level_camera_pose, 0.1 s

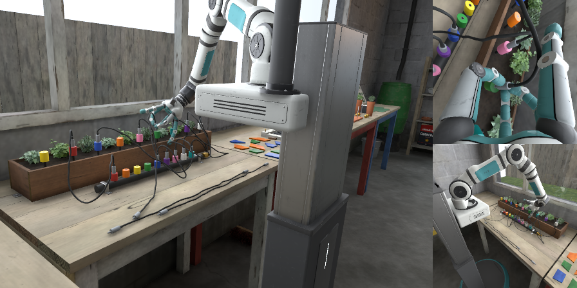R -251 292 1345, -65 66 -37, -50 0 87, 10, tips 0 -13 132, 97 -32 142, 7 11 132, -7 12 132, -89 -29 145. Base. Camera 455, 1 25 97, 100 -5 0
R437573586435566463450500587010t500500500i500500500m500500500r500500500l500500500 B500500500

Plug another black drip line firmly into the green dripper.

R438573586438569464450500587000t500507495i502499498m497495496r503494496l499500500
